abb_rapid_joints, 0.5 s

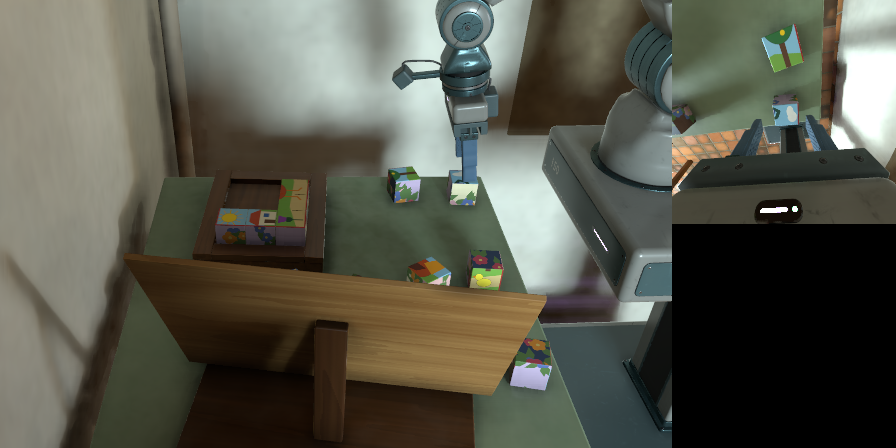R joints -4 14 -6 141 3 34 -1, 339 -11 71, -14 1 -99, -8 -100 0, 62. Torso joints 400. Camera 614 897 612, -7 -81 -58, -100 7 3
MoveAbsJ [-3.6,13.5,-6.5,140.8,3.0,34.1,-1.0], vmax, fine, tool0;
g_MoveTo 61.7;
Set_torso [399.6];

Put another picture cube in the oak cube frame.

MoveAbsJ [-2.6,18.0,-6.0,141.5,4.0,28.9,-2.5], vmax, fine, tool0;
